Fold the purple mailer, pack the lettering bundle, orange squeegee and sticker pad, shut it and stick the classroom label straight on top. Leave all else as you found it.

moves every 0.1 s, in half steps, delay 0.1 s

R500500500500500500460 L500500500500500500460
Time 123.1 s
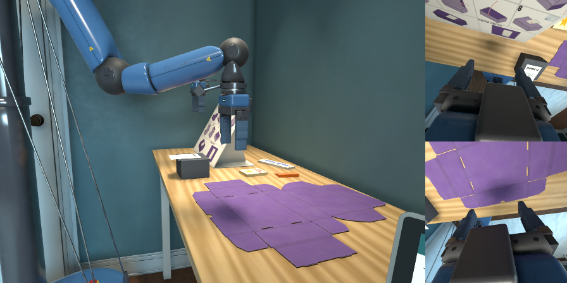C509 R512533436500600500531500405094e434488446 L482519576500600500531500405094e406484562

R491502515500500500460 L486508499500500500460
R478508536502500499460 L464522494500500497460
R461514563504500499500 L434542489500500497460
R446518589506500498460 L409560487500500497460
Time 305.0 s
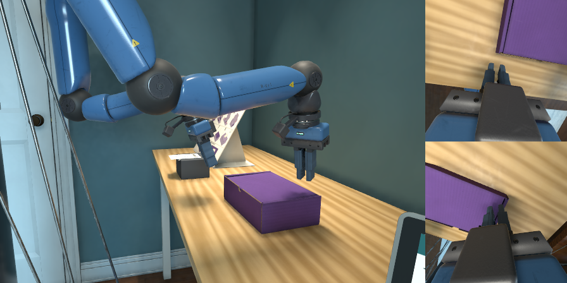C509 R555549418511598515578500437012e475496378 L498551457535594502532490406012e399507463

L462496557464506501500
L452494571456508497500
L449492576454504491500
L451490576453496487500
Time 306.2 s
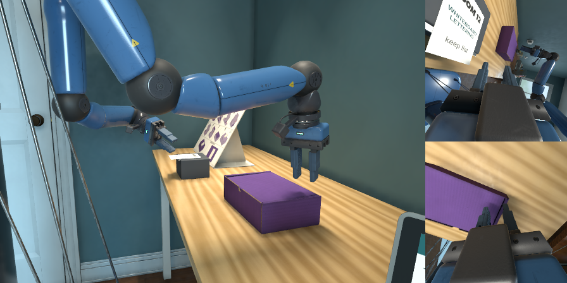C509 R555549418511598515578500437030e475496378 L462545506578539451524409465035e398507457

L437504562465472482500
L453504544473482489500
L472502526482492494500
hold
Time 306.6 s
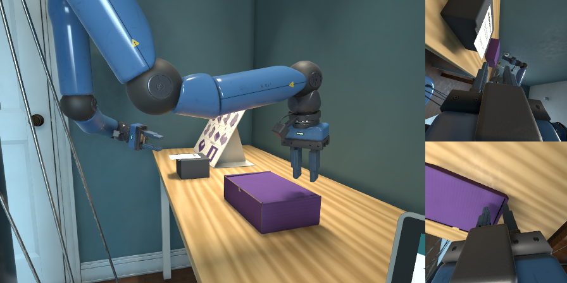C509 R555549418511598515578500437030e475496378 L449546518590518460516402491035e399507465

L498500501498500501500
hold
hold
L502514499
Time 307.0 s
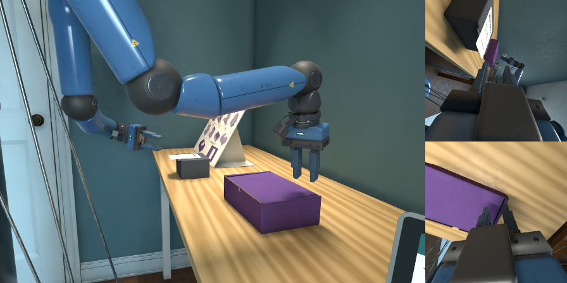C509 R555549418511598515578500437030e475496378 L449546519590517461516402493035e399507467

L504536502
L510548502
L515550506
L524540507
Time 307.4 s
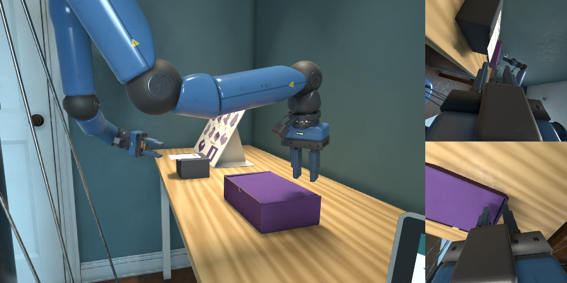C509 R555549418512598515578500437030e475496378 L450554519590517460516401493035e399507470

L532522510
L535508510
L535504510
L524502507
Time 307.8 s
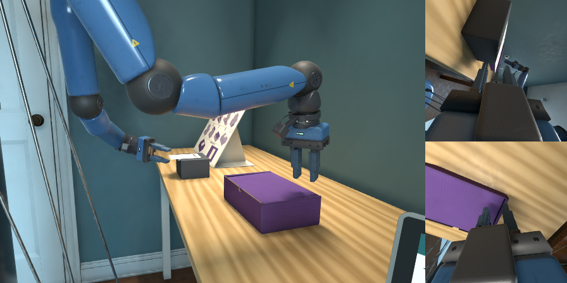C509 R555549418512598515578500437030e475496378 L457558521590517460516402493035e400506476

hold
L501498502
hold
hold
hold
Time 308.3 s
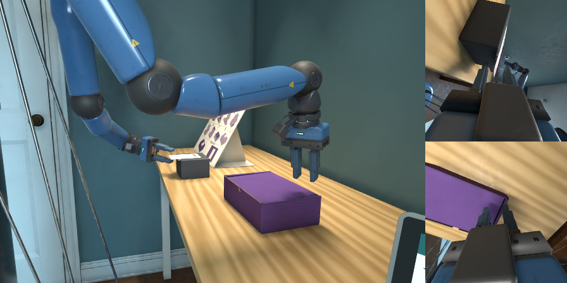C509 R555549418511598515578500437030e475496378 L459558522590517460516402493035e401506477

hold
L497498500
hold
hold
L500500500500500500465
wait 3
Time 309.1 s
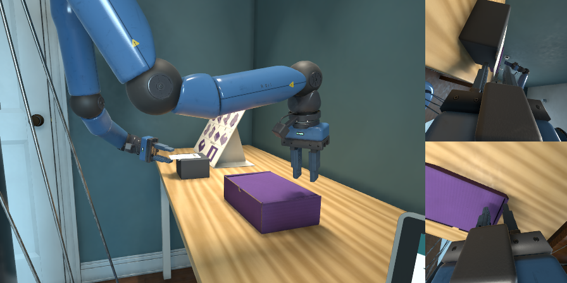C509 R555549418511598515578500437030e475496378 L459558522590518460516402493035e400506477

hold
hold
hold
hold
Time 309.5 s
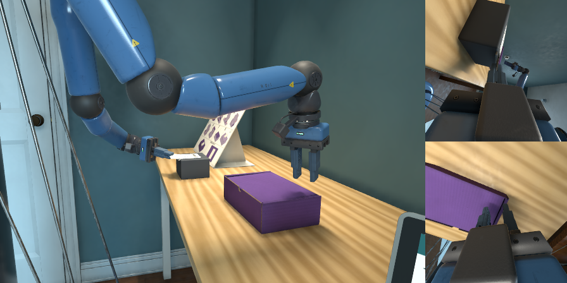C509 R555549418512598515578500437030e475496378 L459558522590517460516401493001e401506477

hold
hold
L501500502
L501490502
L503476500
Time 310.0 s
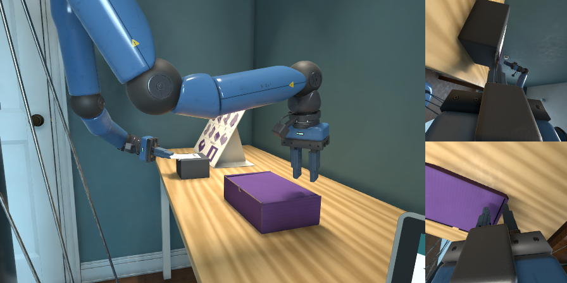C509 R555549418512598515578500437030e475496378 L459558522590517460515401494001e401506477

L504466502
L506460501
L506452501
L507448499
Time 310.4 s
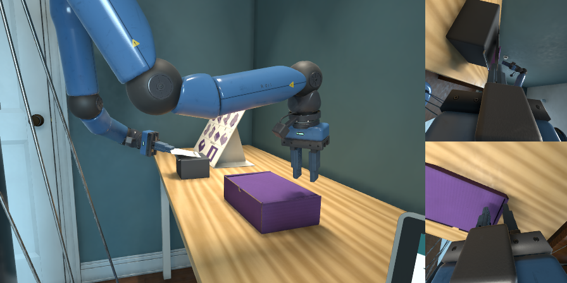C509 R555549418511598515578500437030e475496378 L460551522590518460516402493000e400507473

L514450491
L526456481497500500500
L547472459
L564488439496502501500
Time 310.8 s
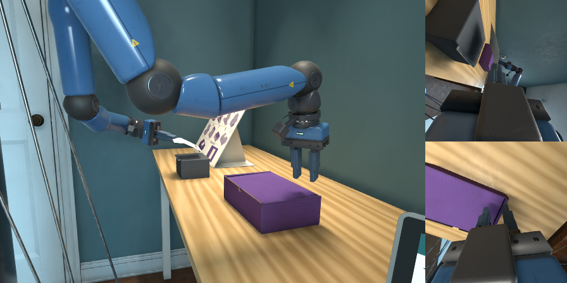C509 R555549418512598515578500437030e475496378 L464540520590518460517402494000e400507468

L571494429
L572494427497502500500
L573496425
L570498424499504498500
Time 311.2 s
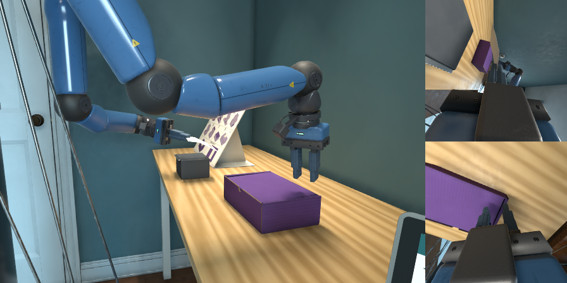C509 R555549418511598515578500437030e475496378 L479538505589518458517402496000e397507458

L567502421497504500500
L565502418497504500500
L562504418497504500500
L559508415497502503500
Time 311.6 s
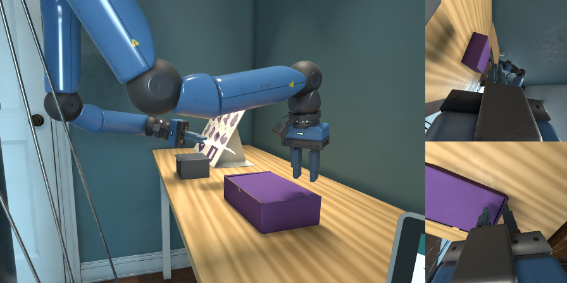C509 R555549418512598515578500437030e475496378 L494538488588517456517402497000e393507455

L557508412495502504500
L555508413
L554508411497500503500
L551508411496498501500
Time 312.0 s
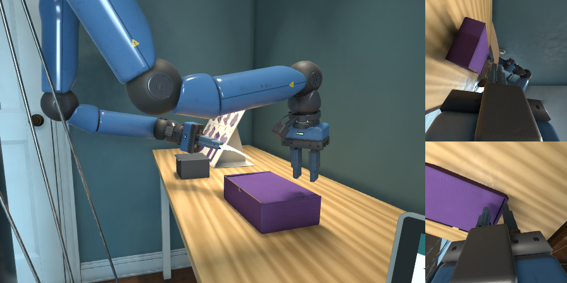C509 R555549418512598515578500437030e475496378 L507539469587517454519402499000e390506457

L551506411496496501500
L550504410496494501500
L547504409496490501500
L544504412497488500500
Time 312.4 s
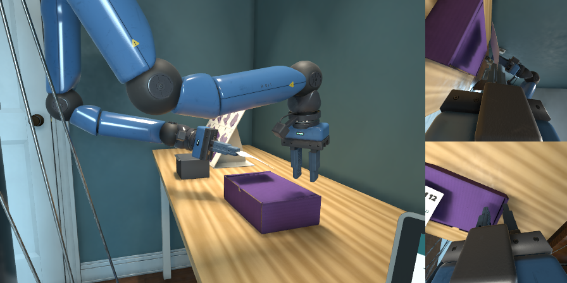C509 R555549418512598515578500437030e475496378 L517540452588516455520402503000e392507462

L536506427498488501500
L524506447498490501500
L511504473
L504502492
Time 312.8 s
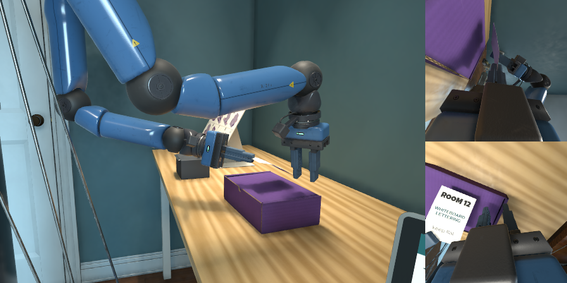C509 R555549418511598515578500437030e475496378 L526541433592516463520402507000e397507463

hold
hold
hold
L500512500
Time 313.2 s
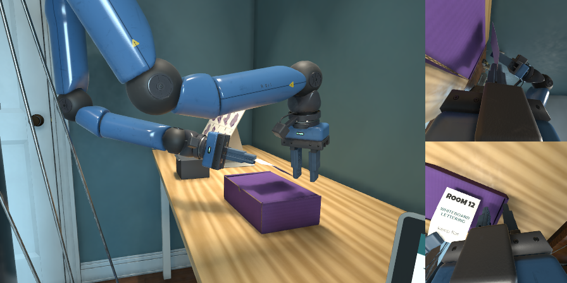C509 R555549418512598515578500437030e475496378 L526541432592516463520402507000e397507463

R500500503 L500526500
R492500522498500501500 L500530500
R486502545497500503500 L497530500
R482504569497500503500 L494530499502500499500
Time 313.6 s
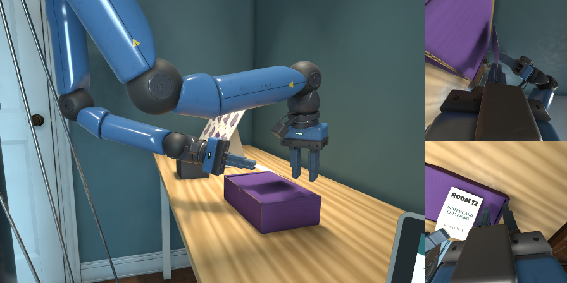C509 R554549420511598515578501437030e475496379 L527546432592516463520402507000e399507463

R476508582494500502500 L493530498
R479516569 L492528496502500496500
R486524545498500501500 L492524496501500494500
R494528521 L496514498502500496500
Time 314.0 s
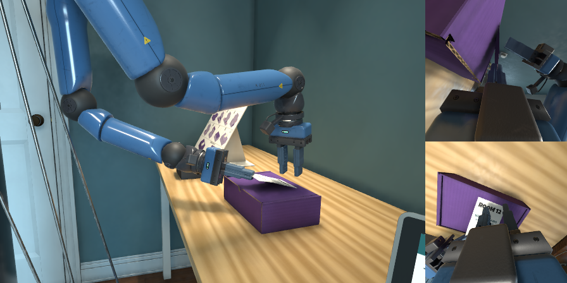C509 R550552435509599511578500437030e476493387 L525552432592514464518402506000e401507463

R498530504 L499504498502500499500
R500528497
R500522497500500500500
R500510500
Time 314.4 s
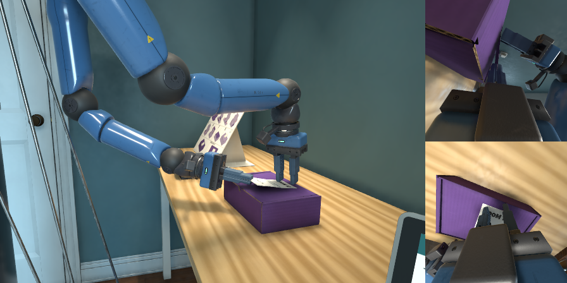C509 R549558438509599511578500437030e477492388 L525555431592513464516401506000e402507463

L500500500
L500500500
hold
L500500500500500500510
